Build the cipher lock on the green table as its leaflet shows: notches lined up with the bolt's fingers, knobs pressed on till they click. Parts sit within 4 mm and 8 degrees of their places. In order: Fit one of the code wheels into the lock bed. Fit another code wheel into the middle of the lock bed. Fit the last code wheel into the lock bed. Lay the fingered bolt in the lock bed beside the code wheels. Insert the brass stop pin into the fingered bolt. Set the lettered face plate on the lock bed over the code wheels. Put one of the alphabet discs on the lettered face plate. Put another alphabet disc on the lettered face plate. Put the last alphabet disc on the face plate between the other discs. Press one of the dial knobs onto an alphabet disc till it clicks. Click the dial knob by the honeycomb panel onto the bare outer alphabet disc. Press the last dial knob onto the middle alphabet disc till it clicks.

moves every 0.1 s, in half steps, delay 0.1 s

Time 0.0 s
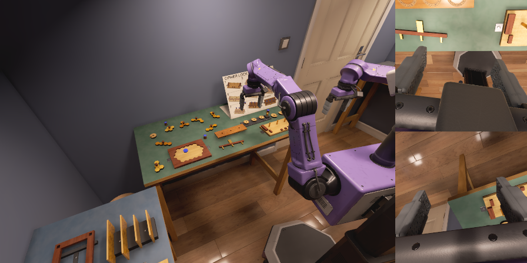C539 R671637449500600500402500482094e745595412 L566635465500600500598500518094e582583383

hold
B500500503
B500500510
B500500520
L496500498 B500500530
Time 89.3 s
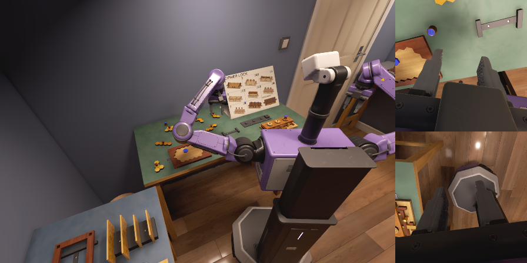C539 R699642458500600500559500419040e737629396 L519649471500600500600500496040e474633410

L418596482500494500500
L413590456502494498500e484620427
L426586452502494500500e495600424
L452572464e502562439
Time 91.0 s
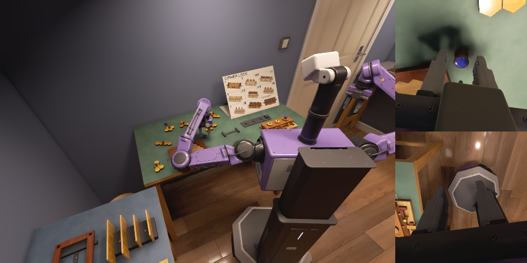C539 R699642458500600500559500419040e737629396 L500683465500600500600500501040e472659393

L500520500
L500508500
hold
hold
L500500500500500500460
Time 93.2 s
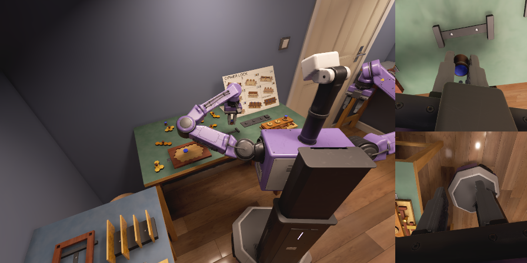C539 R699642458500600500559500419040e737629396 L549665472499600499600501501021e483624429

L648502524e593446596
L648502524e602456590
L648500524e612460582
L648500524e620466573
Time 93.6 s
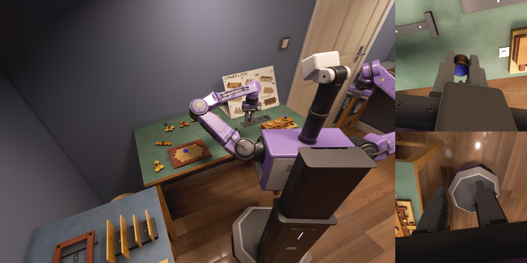C539 R699642458500600500559500419040e737629396 L573665476499600499600501501021e497617442

L640506522e618478562
L628514522e610490551
L596524517e584502537
L557532511e546510524
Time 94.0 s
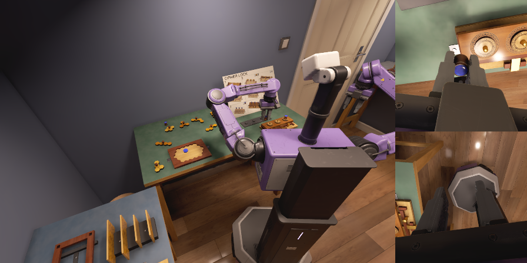C539 R699642458500600500559500419040e737629396 L601667480499600499600501501021e523612456

L521528506e516514513
L503518505e501508504
Le498504502
hold
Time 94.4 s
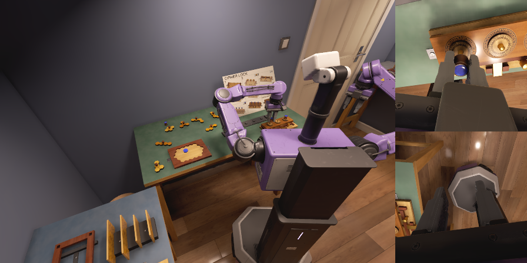C539 R699642458500600500559500419040e737629396 L606671481500600499600500501021e525614458

hold
hold
L498504500
L498508500502500500500
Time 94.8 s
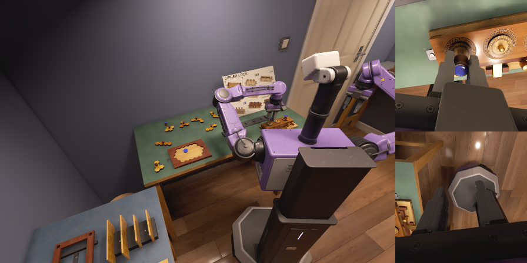C539 R699642458500600500559500419040e737629396 L606671481500600500600500501021e525614458

L498516500
L500520500
L500522500
L500522500
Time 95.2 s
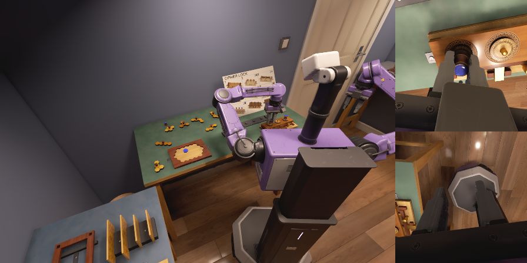C539 R699642458500600500559500419040e737629396 L606674481500600500600500501021e525614458

L500522500
L500520500
hold
hold
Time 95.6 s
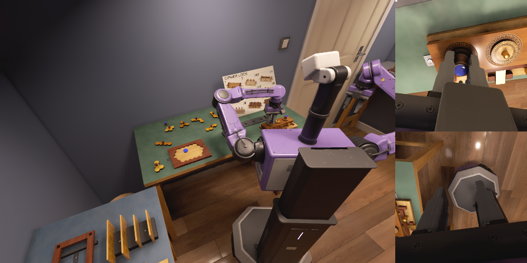C539 R699642457500600500559500419040e737629396 L606676481500600501600500501021e525615458

L500508500
L500502500
L500500500
hold
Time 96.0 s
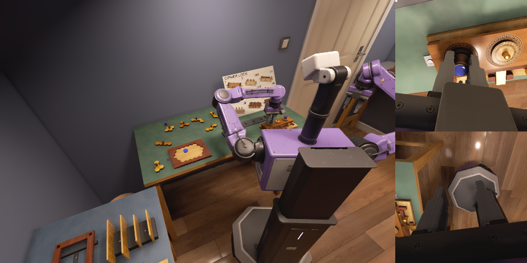C539 R699642457500600500559500419040e737629396 L606676481500600501600500501021e525615458

hold
L500498500
hold
hold
L500498500500500500519
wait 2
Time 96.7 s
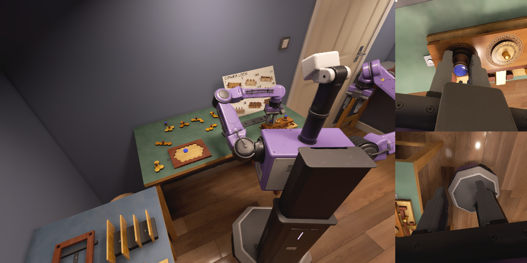C539 R699642458500600500559500419040e737629396 L606676481500600501600500501040e525615458

hold
L500492500e498504502
L500476500
L481460502
L452448505
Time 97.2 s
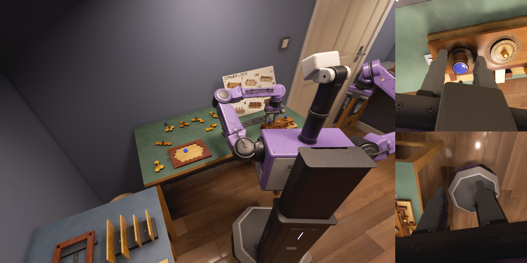C539 R699642458500600500559500419040e737629396 L605673481500600500600500501040e524614457

L413454509502500498500e424494464
L377470514504500499500e397512455
L354488518506500499500e382528446
L345498518508500502500e382536436
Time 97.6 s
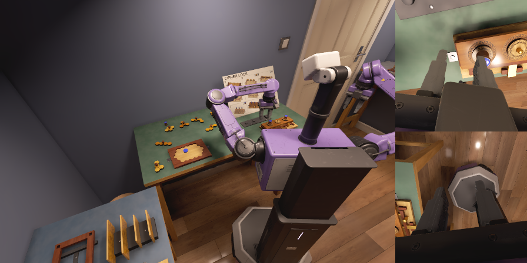C539 R699642458500600500559500419040e737629396 L589666483501600503600499501040e507615450

L345500518510500502500e388546429
L343500517510500502500e398550420
L343500519510498502500e409554416
L341502519510498502500e421558415
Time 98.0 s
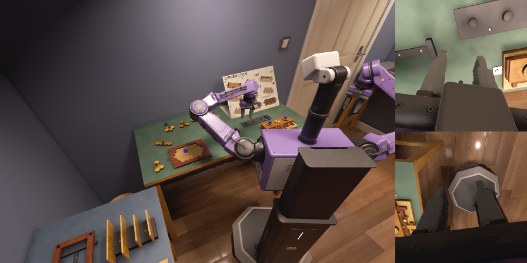C539 R699642458500600500559500419040e737629396 L564666486501600508600499501040e492621440

L341502519510500502500e432558413
L343500519510500502500e443562417
L343500521512500502500
L343500521512500502500
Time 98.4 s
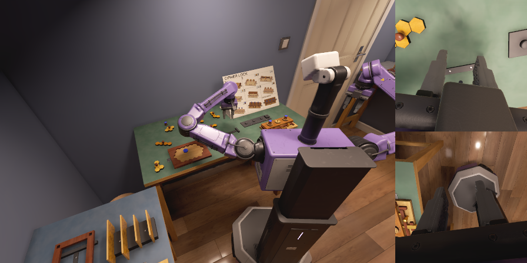C539 R699642458500600500559500419040e737629396 L532666490501599515600498501040e477635420

L341502519512500502500
L341500519512500502500
L341500519512498502500
L341500521510498502500
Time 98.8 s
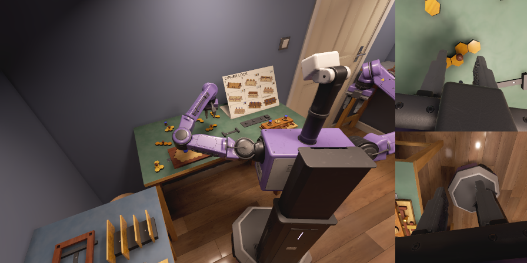C539 R699642458500600500559500419040e737629396 L504666494501597523600499501040e473643408

L341502519510500502500
L341502519512500502500
L341500519512500502500
L341500519512498502500
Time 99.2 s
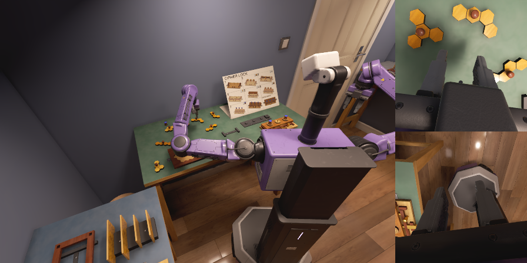C539 R699642458500600500559500419040e737629396 L475666498501596529600499501040e472646404

L343500519509498504500
L347504520509500504500
L358516518507500504500
L377534514508500502500
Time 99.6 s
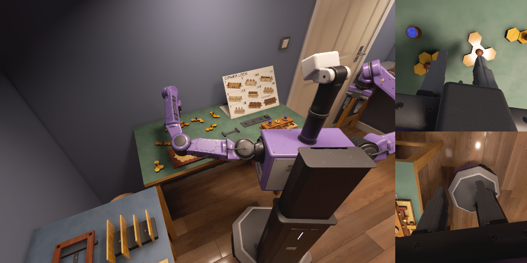C539 R699642458500600500559500419040e737629396 L451666501501594534600499501040e472644407

L408544510
L444546505504498503500
L475534503
L491520502
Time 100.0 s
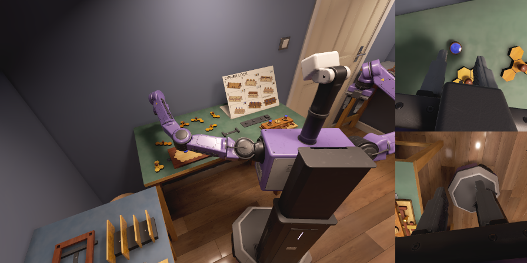C539 R699642458500600500559500419040e737629396 L433673503501593537600498501040e474641412

hold
hold
L500500500
hold
L499506504
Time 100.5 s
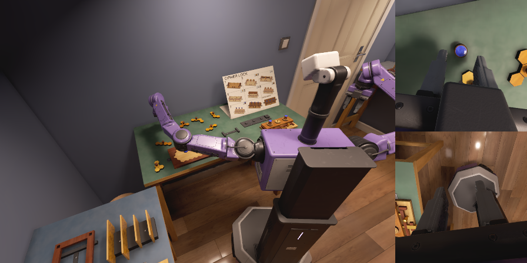C539 R699642458500600500559500419040e737629396 L432675503500593537600500501040e473642412

L498516510
L499530516
L498536518
L499538516
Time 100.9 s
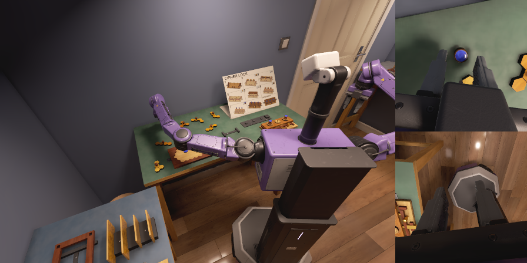C539 R699642458500600500559500419040e737629396 L432680505500593537600500501040e474642414

L499534514
L500526508
hold
hold
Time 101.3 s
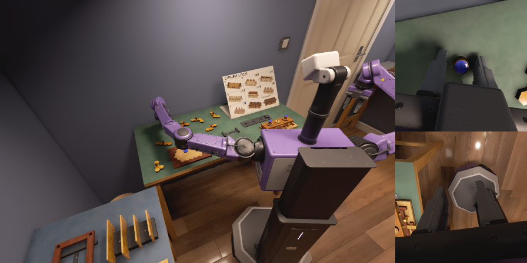C539 R699642458500600500559500419040e737629396 L431685507500593537600500501040e474642415

L500500500
hold
hold
L500500500500500500460
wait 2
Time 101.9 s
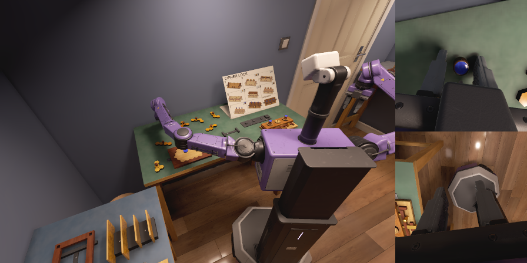C539 R699642458500600500559500419040e737629396 L431685507500593537600500501025e474642415

hold
L500490500
L502476500
L510448500
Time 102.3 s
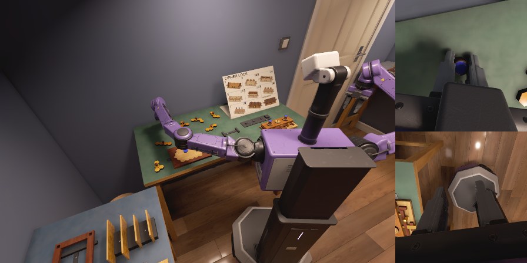C539 R699642458500600500559500419040e737629396 L431684507500593537600500501020e474642415

L525418499
L556406495
L592416490
L625444486
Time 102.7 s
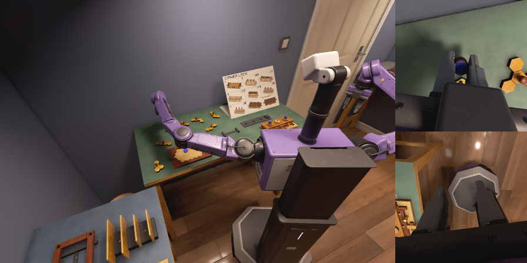C539 R699642458500600500559500419040e737629396 L438670507500593537600500502020e474640413

L644472484
L655492482
L658500483
L660502483
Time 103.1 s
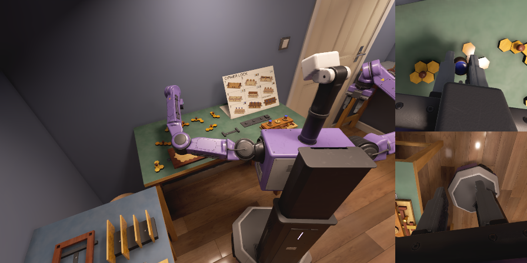C539 R699642458500600500559500419040e737629396 L460664505499593538600501502020e472644407

L660502483
L660502483
L660502483
L660502483
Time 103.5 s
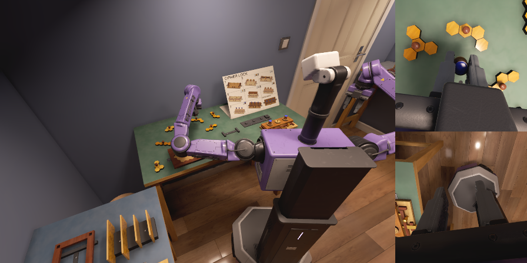C539 R699642458500600500559500419040e737629396 L489664502499593538600500502020e472645405

L661502481
L661502481e514462552
L662502484e520458563
L662504484e530452575
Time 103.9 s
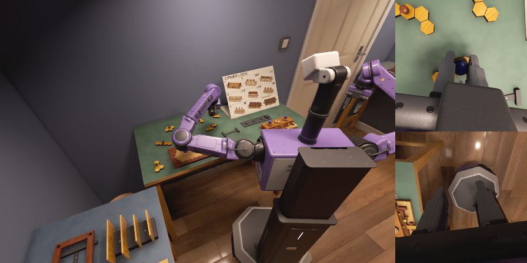C539 R699642458500600500559500419040e737629396 L521664498499593537600501502020e475637415

L662504484e541442582
L661502481e552438586
L661502481e566434589
L661502481e582432590
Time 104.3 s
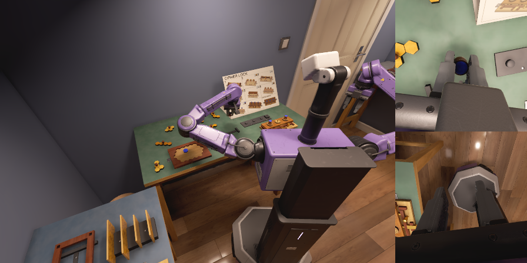C539 R699642458500600500559500419040e737629396 L546664496499593537600500502020e481629427

L660502483e596434589
L662502484500502498500e610436583
L663502482e622442575
L663502482e632450565
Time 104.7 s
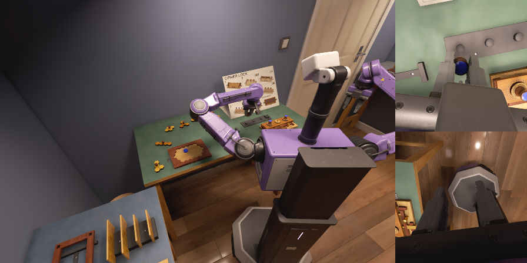C539 R699642458500600500559500419040e737629396 L575664493499593537600501502020e497617443

L661502481e640460557
L654506484e640470544
L644510484e634482535
L615520486e607494524
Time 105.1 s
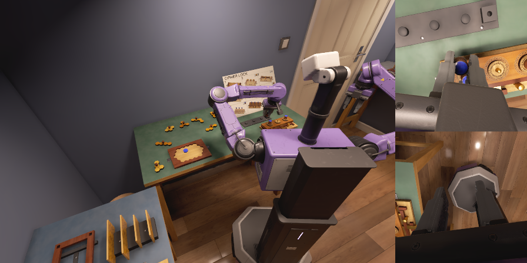C539 R699642458500600500559500419040e737629396 L607665490499593537600501501020e528607455

L573528490e568506518
L533530496
hold
L502508500
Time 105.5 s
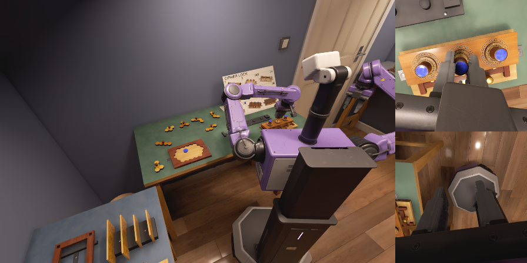C539 R699642458500600500559500419040e737629396 L620669488500593538600500501020e537608457

hold
hold
hold
L500504500
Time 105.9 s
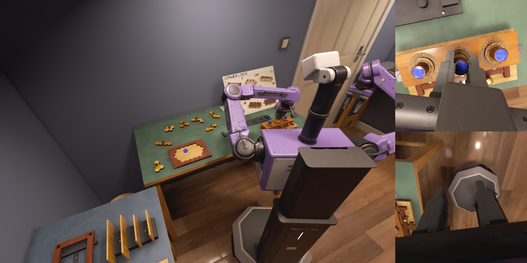C539 R699642458500600500559500419040e737629396 L620670488500593537600500501020e537609457

L500508502
L500516502
L500520500
L500524500
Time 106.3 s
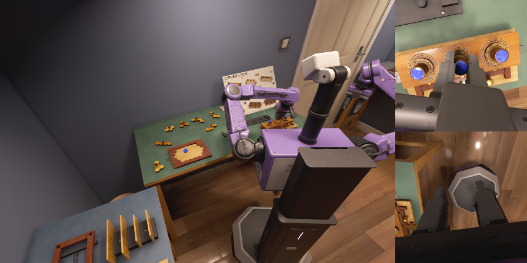C539 R699642458500600500559500419040e737629396 L620671488500593537600500501020e537609457

L500524500
L500528500
L500522500
hold
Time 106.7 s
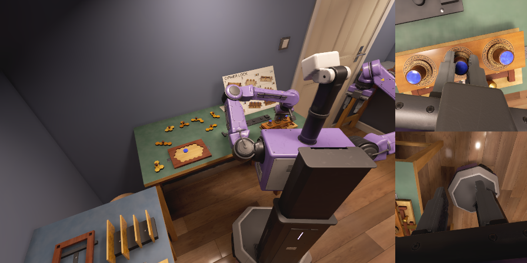C539 R699642457500600500559500419040e737629396 L620674488500592538600500501020e538610458

hold
L500510500e501510504
L500502500e501508504
hold
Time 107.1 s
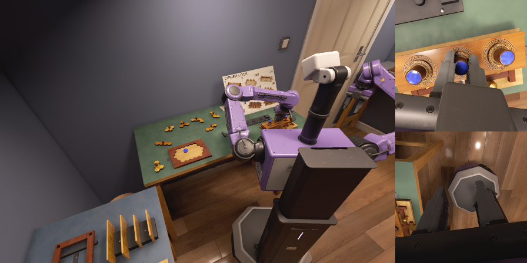C539 R699642457500600500559500419040e737629396 L620675488500592538600500501020e538610458

L500500500
hold
hold
hold
L500498500
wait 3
L500498500500500500540
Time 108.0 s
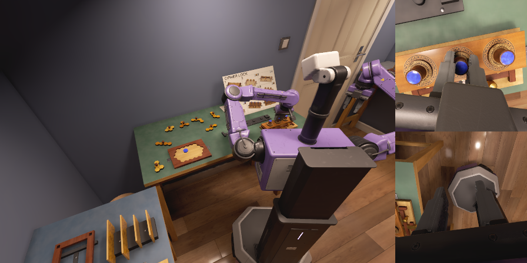C539 R699642458500600500559500419040e737629396 L620675488500593537600500501020e538611458

hold
hold
hold
L500496500
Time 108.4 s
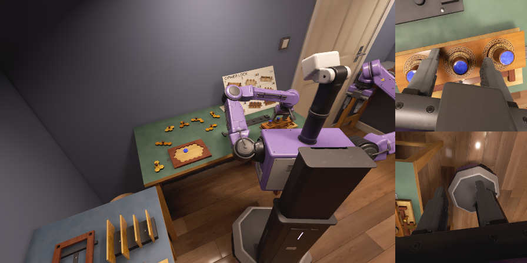C539 R699642458500600500559500419040e737629396 L620674488500593537600500501060e538610458

L500482500
L500462498
L495430493e492472480
L487406485e483462472
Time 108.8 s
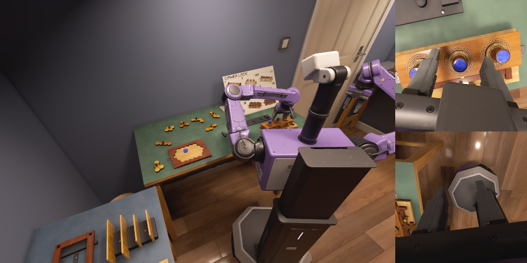C539 R699642458500600500559500419040e737629396 L620670488500593537600500501060e538609457

L464410458e458458463
L442432431e439460457
L440460431
L455478448
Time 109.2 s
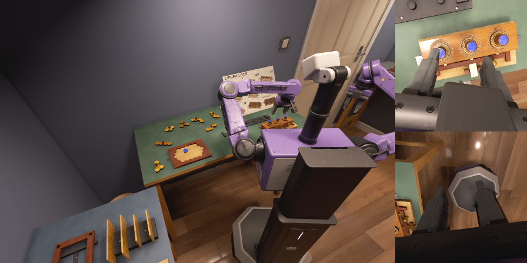C539 R699642457500600500559500419040e737629396 L612654478500593538600499501060e528601449

L477494473
L492500490
hold
hold
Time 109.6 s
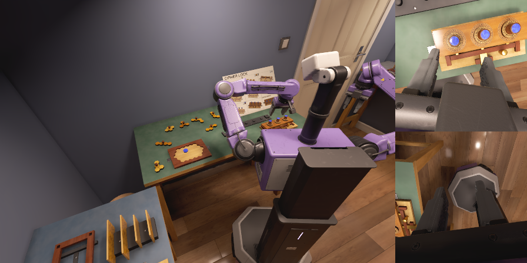C539 R699642458500600500559500419040e737629396 L609653475500593537600500501060e525599447

hold
hold
hold
hold
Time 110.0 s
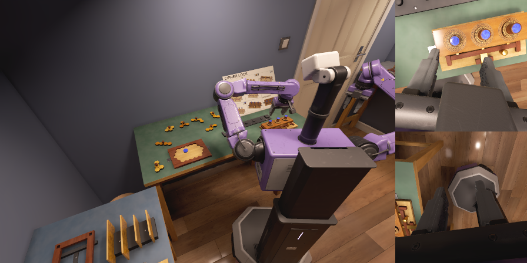C539 R699642458500600500559500419040e737629396 L609654475500593537600500501060e525599447

hold
hold
hold
hold
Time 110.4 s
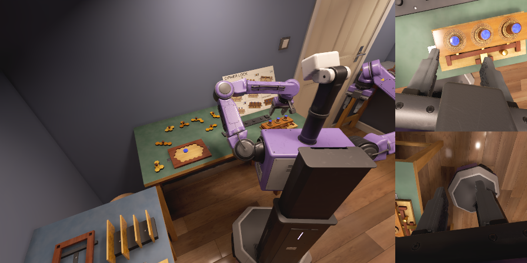C539 R699642458500600500559500419040e737629396 L609654475500593537600500501060e525599447

hold
hold
hold
hold
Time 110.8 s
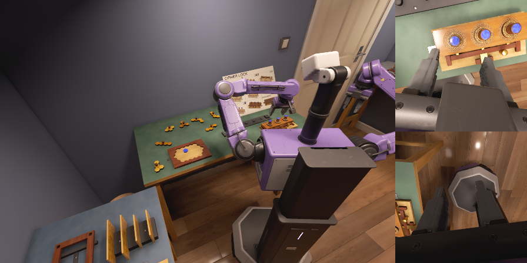C539 R699642458500600500559500419040e737629396 L609654475500593537600500501060e525599447

done
